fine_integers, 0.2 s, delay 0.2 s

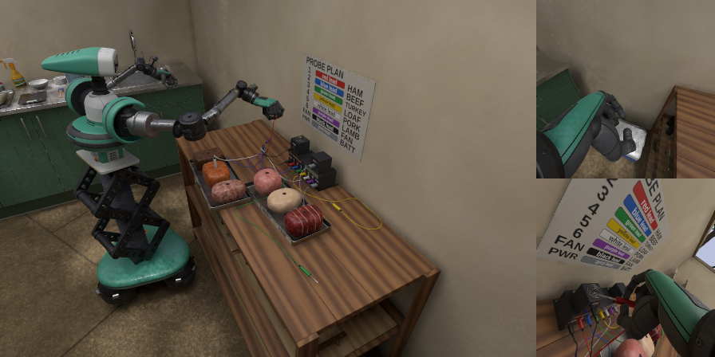R 570 -595 266, 12 -43 -90, 34 -83 44, 1, tips 18 34 107, 21 56 108, 6 46 63, -10 44 55, -22 42 50. L 538 210 244, 17 -57 -81, -94 -33 3, 11, tips 18 -29 106, 17 -66 108, 6 -44 74, -10 -40 66, -22 -40 59. Base. Camera -492 -1502 905, 60 55 -57, 67 -74 0
57014,-59519,26596,26339,5049,585,134,1816,3432,10662,2068,5580,10806,633,4551,6282,-1016,4355,5521,-2203,4180,5044,53763,20954,24396,21836,-15323,6843,1106,1751,-2865,10609,1728,-6590,10823,625,-4352,7389,-971,-4007,6567,-2155,-3959,5930,0,0,0

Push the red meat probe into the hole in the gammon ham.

52898,-61992,27877,24486,6412,-2824,30,2163,5480,9355,2273,3770,9538,635,4549,6290,-1036,4346,5530,-2161,4179,5050,53770,20962,24387,21838,-15320,6843,1131,1754,-2866,10607,1707,-6571,10812,621,-4395,7379,-971,-4007,6574,-2138,-3939,5885,27,-1,1
